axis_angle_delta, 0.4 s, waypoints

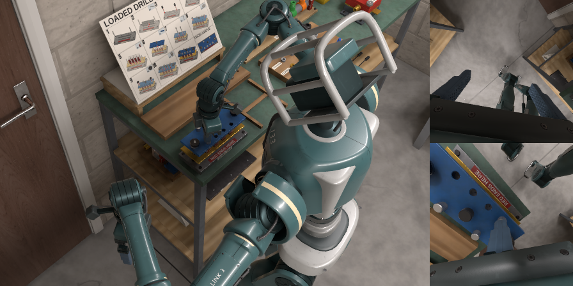R 367 -34 114, 0 1 -100, -78 63 0, 0. L 303 383 185, 0 0 -100, 39 -92 0, 110. Base. Camera -129 747 1286, 31 -52 -79, -83 -56 4

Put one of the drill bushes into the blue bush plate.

right position: 0.0 -0.4 1.4; rotation: 0.97 -0.20 0.12 0.3; gripper: 0.0
left position: -0.1 0.0 0.1; rotation: 0.52 -0.85 0.05 0.1
base: 0.0 0.0 0.0
